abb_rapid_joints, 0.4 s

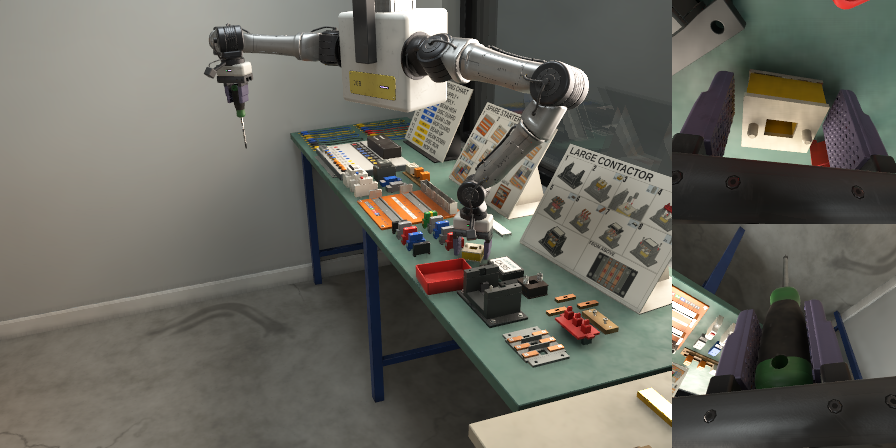R joints 98 56 -86 124 100 -97 -141, 419 -241 405, 0 0 -100, 49 -87 0, 31. L joints 51 89 -121 124 32 -39 91, 149 447 24, 0 0 -100, 44 -90 0, 68. Torso joints 483. Base. Camera 1296 1376 763, -55 -73 -40, -78 62 -7
T_ROB_R: MoveAbsJ [98.0,56.4,-85.8,124.0,99.6,-96.5,-140.7], vmax, fine, tool0;
T_ROB_R: g_MoveTo 31.4;
T_ROB_L: MoveAbsJ [50.6,88.9,-121.3,124.0,31.8,-38.9,91.0], vmax, fine, tool0;
T_ROB_L: g_MoveTo 67.8;
Set_torso [482.8];
Set_base [0.0,0.0,0.0];

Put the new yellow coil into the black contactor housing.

T_ROB_R: g_MoveTo 0.0;
T_ROB_L: MoveAbsJ [50.4,88.8,-121.3,123.8,31.6,-38.8,91.2], vmax, fine, tool0;
T_ROB_L: g_MoveTo 27.8;
